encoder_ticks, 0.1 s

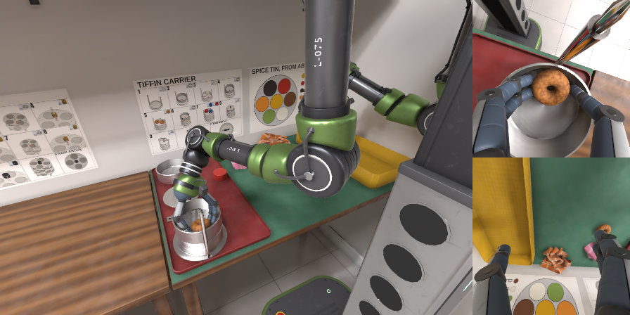R joints -17 -11 123 -44 -104 -94, 417 -202 234, 18 0 -98, -17 99 -3, 126, tips 0 -75 146, 12 74 147, -12 74 147. L joints 25 -15 102 -47 -96 -110, 232 398 94, -37 -4 -93, -23 97 5, 54, tips 0 36 145, 12 -36 147, -12 -35 146. Torso joints 768. Base. Camera -228 466 570, 80 -33 -50, -40 -92 -4
1851,1927,3451,1543,864,984,126,0,-75,146,12,74,147,-12,74,147,2332,1873,3204,1518,961,800,54,0,36,145,12,-36,147,-12,-35,146,768,0,0,2048

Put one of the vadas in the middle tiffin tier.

1851,1927,3451,1543,864,984,126,0,-75,146,12,74,147,-12,74,147,2332,1873,3205,1518,961,800,61,0,40,145,12,-40,147,-12,-39,146,768,0,0,2048
